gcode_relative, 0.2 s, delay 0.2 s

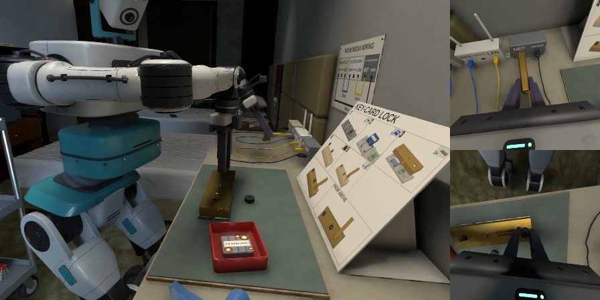R 360 89 60, 0 0 -100, 2 100 0, 24. L 435 401 104, 55 14 -82, 26 -97 0, 21. Base. Camera 609 -606 344, -32 90 -30, 94 35 4

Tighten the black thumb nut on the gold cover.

T1 G91 G1 X0.0 Y0.0 Z0.0 A0.0 B0.0 C-24.0 S14.4
T2 G91 G1 X0.0 Y0.0 Z0.0 A0.0 B0.0 C0.0 S11.5
